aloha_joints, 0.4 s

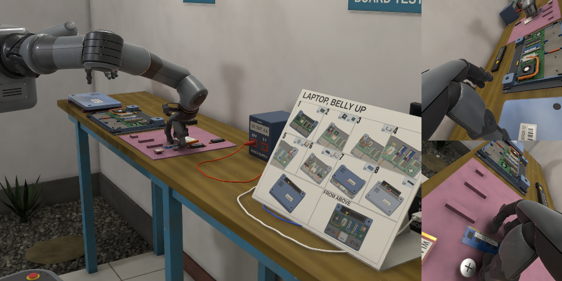R joints 39 96 -56 106 130 -51 -71, 481 -356 0, 2 0 -100, 28 96 1, 20, tips 17 21 108, 26 71 109, 6 44 75, -13 40 67. L joints 30 70 -14 91 115 -71 -53, 590 319 124, 11 -24 -97, -38 89 -26, 96, tips 17 13 122, 29 -106 123, 6 -107 125, -18 -107 121. Torso joints 569. Base. Camera -518 -1682 490, 63 73 -27, 76 -65 0
[0.523, 1.230, -0.252, 1.592, 2.012, -1.244, -0.928, 1.00, 0.017, 0.013, 0.122, 0.029, -0.106, 0.123, 0.006, -0.107, 0.125, -0.018, -0.107, 0.121, 0.683, 1.667, -0.973, 1.854, 2.273, -0.890, -1.245, 0.20, 0.017, 0.021, 0.108, 0.026, 0.071, 0.109, 0.006, 0.044, 0.075, -0.013, 0.040, 0.067, 0.569, 0.000, 0.000, 0.000]

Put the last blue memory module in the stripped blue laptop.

[0.525, 1.228, -0.253, 1.590, 2.011, -1.245, -0.928, 1.00, 0.017, 0.013, 0.122, 0.029, -0.106, 0.123, 0.006, -0.107, 0.125, -0.018, -0.107, 0.121, 0.680, 1.662, -0.974, 1.851, 2.270, -0.887, -1.247, 0.16, 0.017, 0.025, 0.107, 0.026, 0.067, 0.109, 0.006, 0.044, 0.075, -0.013, 0.040, 0.067, 0.569, 0.000, 0.000, 0.000]
